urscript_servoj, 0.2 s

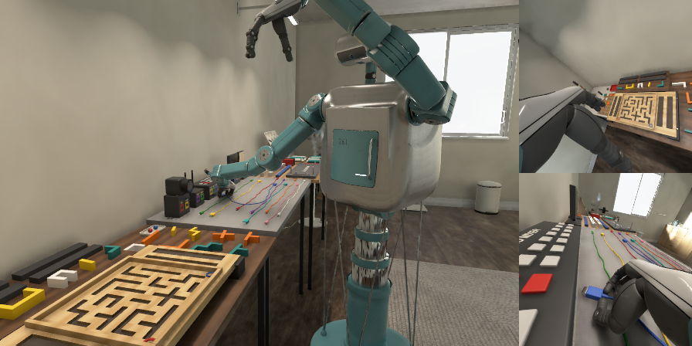R joints 40 23 72 43 -78 -69 132, 241 -746 -2, 3 -51 -86, -99 -15 6, 4, tips 18 32 106, 18 60 109, 6 43 68. L joints 116 11 -55 62 60 -109 42, 559 99 574, 0 0 -100, -100 0 0, 96, tips 15 12 123, 21 -106 124, 4 -106 125. Torso joints 354. Base. Camera 1066 794 436, -55 -81 -18, -83 56 0
servoj([0.7013, 0.4001, 1.2623, 0.7518, -1.3697, -1.2112, 2.2986]) # right
rq_move(243) # right
set_thumb([0.018, 0.032, 0.106]) # right
set_index([0.018, 0.060, 0.109]) # right
set_middle([0.006, 0.043, 0.068]) # right
servoj([2.0307, 0.1879, -0.9641, 1.0877, 1.0489, -1.9010, 0.7269]) # left
rq_move(0) # left
set_thumb([0.015, 0.012, 0.123]) # left
set_index([0.021, -0.106, 0.124]) # left
set_middle([0.004, -0.106, 0.125]) # left
set_torso([0.354])
set_base([0.000, 0.000, 0.0000])

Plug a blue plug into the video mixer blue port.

servoj([0.7021, 0.3812, 1.2637, 0.8087, -1.3628, -1.2225, 2.2567]) # right
rq_move(255) # right
set_thumb([0.020, 0.050, 0.096]) # right
set_index([0.022, 0.042, 0.096]) # right
set_middle([0.006, 0.043, 0.065]) # right
set_base([0.000, 0.000, 0.0002])
